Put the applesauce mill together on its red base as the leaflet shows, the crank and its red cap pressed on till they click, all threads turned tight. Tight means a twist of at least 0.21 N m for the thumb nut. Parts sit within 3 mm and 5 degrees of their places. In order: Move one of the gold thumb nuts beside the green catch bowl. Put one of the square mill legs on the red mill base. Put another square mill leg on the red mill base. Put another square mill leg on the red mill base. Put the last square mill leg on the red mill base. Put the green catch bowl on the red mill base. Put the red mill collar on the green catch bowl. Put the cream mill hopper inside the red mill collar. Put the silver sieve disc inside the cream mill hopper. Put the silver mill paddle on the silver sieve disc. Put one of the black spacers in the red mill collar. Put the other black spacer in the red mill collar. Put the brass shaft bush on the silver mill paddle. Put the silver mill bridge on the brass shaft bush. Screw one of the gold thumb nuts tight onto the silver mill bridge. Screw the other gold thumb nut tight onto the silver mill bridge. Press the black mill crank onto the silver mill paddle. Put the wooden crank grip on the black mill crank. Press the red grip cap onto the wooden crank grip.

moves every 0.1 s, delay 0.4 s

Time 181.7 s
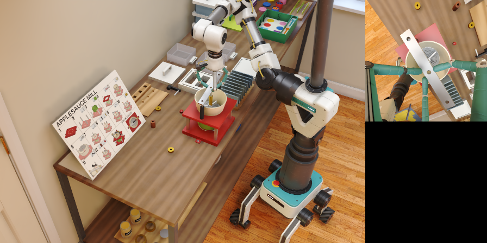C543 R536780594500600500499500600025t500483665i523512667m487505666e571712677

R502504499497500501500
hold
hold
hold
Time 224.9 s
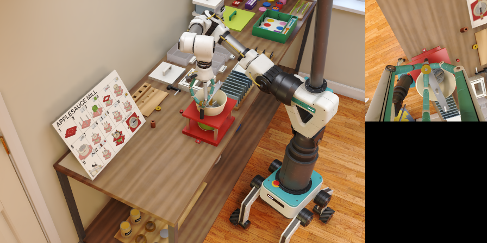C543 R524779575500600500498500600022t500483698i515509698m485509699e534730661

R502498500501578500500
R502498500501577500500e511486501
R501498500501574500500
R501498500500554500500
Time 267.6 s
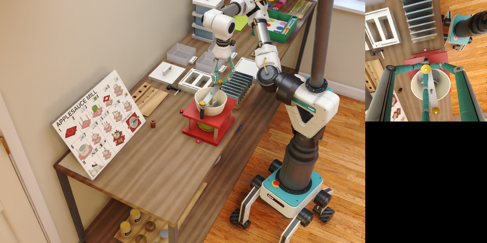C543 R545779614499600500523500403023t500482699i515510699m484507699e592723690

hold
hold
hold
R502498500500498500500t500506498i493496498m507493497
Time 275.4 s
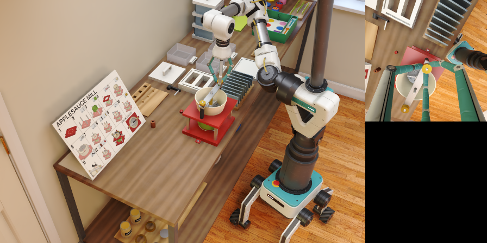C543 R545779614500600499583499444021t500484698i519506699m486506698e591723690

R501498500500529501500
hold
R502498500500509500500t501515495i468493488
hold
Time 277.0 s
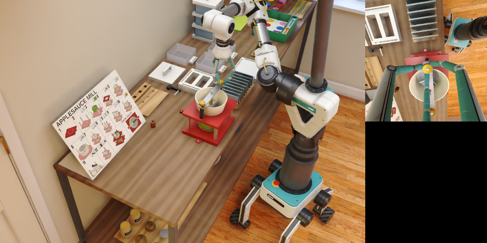C543 R546779614500600499539499408021t500486697i520506699m488510698e591723690

R501498499500510501500t502513496e501500499
R501498500500516501500t502513496e496505501
R501499500500515500500t502513496
R501499500500510500500t502513495i463499487
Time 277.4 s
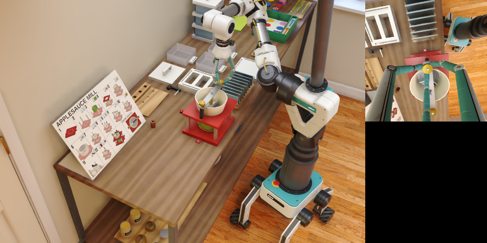C543 R546779614500600499538499407021t500486697i520507699m488509698e591724690

Rt502513495
Rt502513496m516479491
Rt502513496
Rt502513496
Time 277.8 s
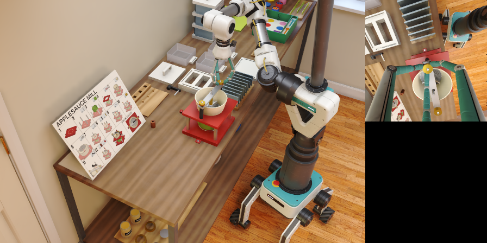C543 R545779614500600499526499403021t500486698i520507699m488510698e590724690

Rt501510497i475493492m514486494
R501498499500499500500t500503499i491500498m505494498
R502498500500496500500t500499500i504501501m503499499e494507502
Rt500499500i504502501m502500499
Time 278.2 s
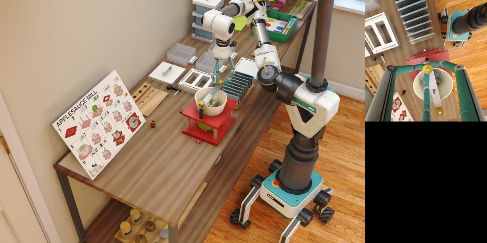C543 R546779614500600499524500403021t500486698i520507699m487510699e590724690

R502499500t500499500i504502500m501500499
Rt500499500i503502500m499500500
Rt500495500i504503500m496502500
Rt500493501i501504500m494502500
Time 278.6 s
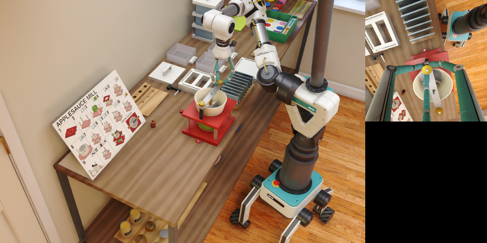C543 R545779614500600499526499403024t500484698i520506699m485511699e589724690

Rt500493501i499504500
Rt500497501m497500500
R501495500
R501486500
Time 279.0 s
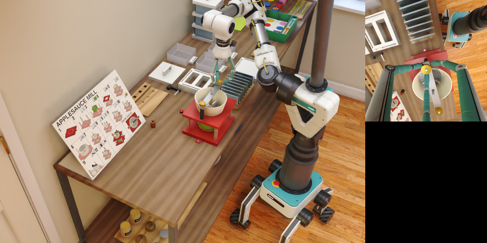C543 R545779614500600499527499404032t500479698i524509699m482512699e589725691

R500479503501501500500
R498478510503503499500
R491481520506506498500
R479487533511512496500
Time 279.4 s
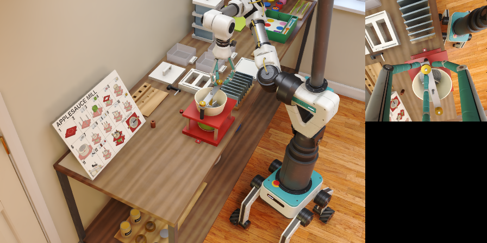C543 R545779614500600499527499404038t500475699i523512699m478513699e589725691

R467495539516517494500e489478484
R455508539520521494500e474472476
R447522533523523494500e459470469
R444534527525524496500e447471463
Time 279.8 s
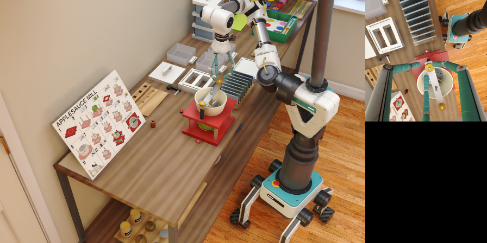C543 R544773618501600503523503403038t500475699i523512699m478513699e590722689

R443542523525523498500t500503500i496499500m503498500
R444546520524521499500t500504499i494498499m505497499
R446549520522519500500t500501500i499500500m500500501
R448550522520516501500t500502500i497498500m502499500
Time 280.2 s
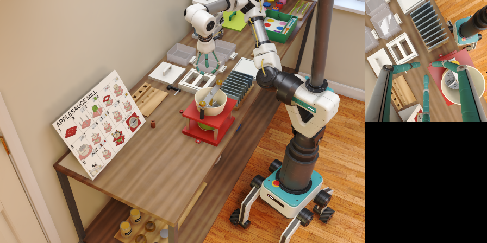C543 R530776631512597522502522403038t500475699i523512699m478513699e584714683

R450551524517513502500t500509498i489493497m511493497e443505460
R451550527515511503500t500501500i498499500m503498500e448509462
R453549530512508503500t500497501i504502501m497502501e452517468
R454548534510506502500m493504502e455527478
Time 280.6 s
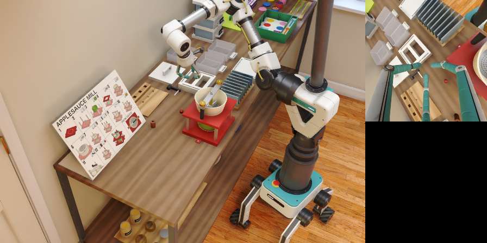C543 R512790639522588542481547414032t500478699i519511699m481511699e564707669

R457546537508505502500
R462543538506504502500
R470538535504502502500
R483530528
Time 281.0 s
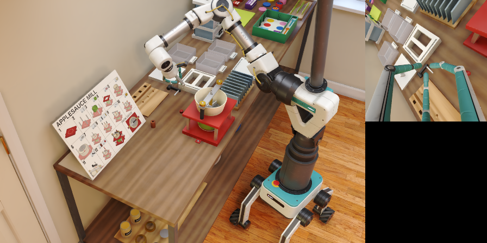C543 R497806648527580553470560425027t500479699i517510699m483510699e547710657

R493521519
hold
R501504504
hold
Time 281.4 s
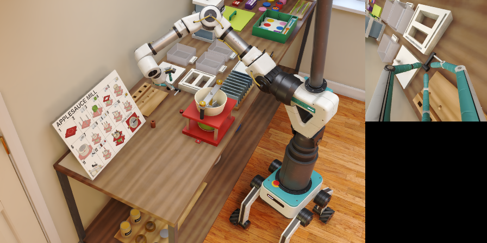C543 R484819660529577557466564431030t500478700i519511699m481511700e536719654

R502499500
hold
hold
hold
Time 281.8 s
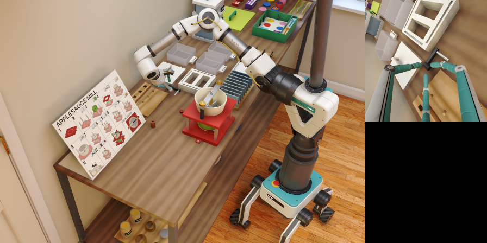C543 R483824664528577557466564431030t500478700i519511699m481511700e535722655

R502502503501503500500
R503506506501506500500
R504512509
R506514510t500503500i498499500m502499500
R506512508t500505500i496498500m504498500
Rt500505500m504497500
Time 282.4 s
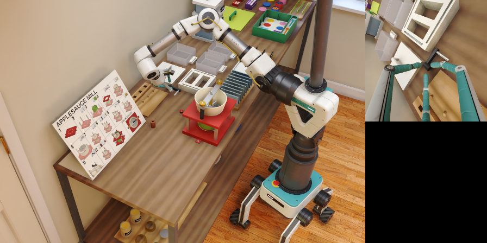C543 R483824664529577557465564432030t500478700i519511699m481511700e534722655

Rt500505500i496498500m504497500
R502501500t500505500i500501500m500501500
Rt500503499i496498499m505498499
Rt500506497i490495497m511495496
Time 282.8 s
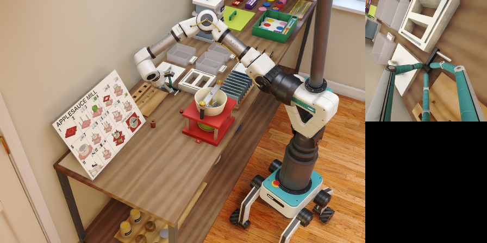C543 R485828667531576557463565433024t500482700i516509699m483509700e533725656

hold
Ri491497497m510496497
Rm509498497
hold
hold
